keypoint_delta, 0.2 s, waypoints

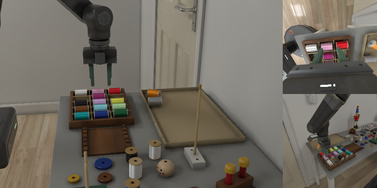R -136 404 1098, 0 100 0, 99 0 14, 45. Base. Camera 471, 0 38 93, 100 -1 0

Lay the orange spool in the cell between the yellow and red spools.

R540490502492499507506499494 B500500500
